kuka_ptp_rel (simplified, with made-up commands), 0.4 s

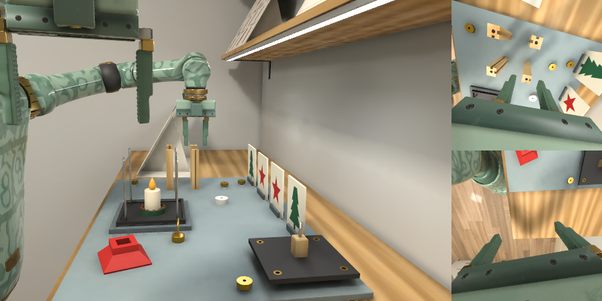R joints 137 65 -88 117 -118 149 -102, 362 -301 293, -1 1 -100, 98 18 -1, 110. L joints 121 56 -103 90 -117 115 -96, 527 353 156, 0 0 -100, 100 0 0, 43. Torso joints 276. Base. Camera 447 -678 322, 16 97 -18, 99 -16 2

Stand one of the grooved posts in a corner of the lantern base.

R: PTP_REL {A1 -0.02, A2 -0.05, A3 0.01, A4 -0.03, A5 0.00, A6 -0.01, A7 0.03}
L: PTP_REL {A1 -2.22, A2 0.53, A3 0.27, A4 0.58, A5 -0.06, A6 -2.35, A7 1.29}
